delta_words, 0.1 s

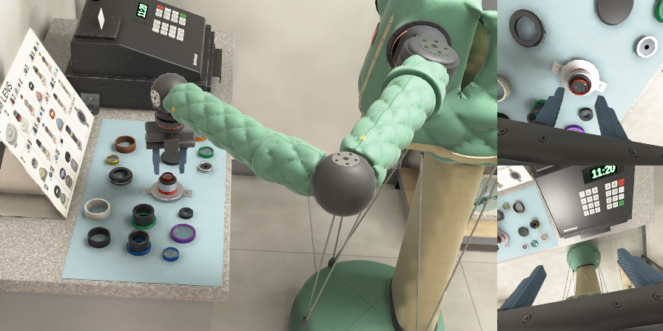R -62 743 1958, 0 100 0, 4 0 100, 110. L -100 1131 1482, 0 100 0, 98 0 18, 48. Camera 1214, 5 60 80, 100 -8 0

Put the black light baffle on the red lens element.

R right 0 tipaway 0 L right 21 down 2 near 31 ccw 12
